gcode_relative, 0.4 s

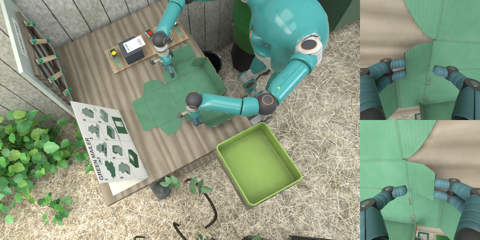R 619 -150 41, 0 17 -99, -3 -99 -17, 46, tips 0 -31 130, 12 32 131, -12 31 131. L 631 150 44, 0 -16 -99, -2 -99 16, 46, tips 0 32 130, 12 -31 131, -12 -32 131. Base. Camera 817 658 1254, -9 -39 -92, -89 45 -11

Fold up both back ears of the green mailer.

T1 G91 G1 X1.4 Y28.4 Z22.3 A1.0 B0.2 C0.1 S38.5
T1 M100 (middle) 0.0 -1.0 -0.6
T2 G91 G1 X-1.0 Y-28.2 Z21.9 A-0.6 B-0.1 C0.1 S38.9
